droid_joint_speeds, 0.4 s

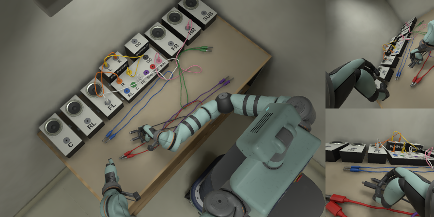R joints 75 -1 -66 74 34 -94 156, 541 201 25, 28 54 -79, 89 -46 -1, 0, tips 15 32 91, 16 46 92, 6 37 53. L joints 85 122 -77 119 138 -34 -19, 474 387 230, 23 -13 -96, -84 48 -26, 12, tips 14 -22 90, 14 -57 91, 5 -37 62. Torso joints 160. Base. Camera 216 390 1421, 23 -24 -94, -73 -68 0

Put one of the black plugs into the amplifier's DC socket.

[0.22, 0.29, 0.16, 0.21, 0.62, -0.13, -0.64, 1.00, 0.000, 0.000, 0.000, 0.000, 0.000, 0.000, 0.000, 0.000, 0.000, 0.00, 0.01, 0.00, 0.00, 0.01, 0.00, 0.00, 0.84, 0.000, 0.000, 0.000, 0.000, 0.000, 0.000, 0.000, 0.000, 0.000, -0.001, 0.000, 0.000, 0.000]
